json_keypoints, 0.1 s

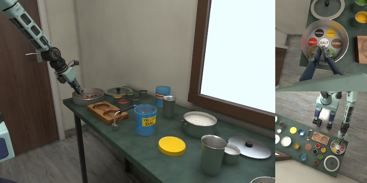R 495 340 57, 51 13 -85, 26 -97 1, 13. Camera 76 -593 375, 66 69 -31, 72 -69 0
{"arm": {"points": [433.3, 323.9, 158.4, 490.8, 355.5, 56.6, 499.2, 323.6, 56.8]}}

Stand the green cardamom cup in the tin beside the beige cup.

{"arm": {"points": [434.7, 323.3, 183.5, 491.7, 356.4, 81.6, 500.9, 321.6, 81.8]}}
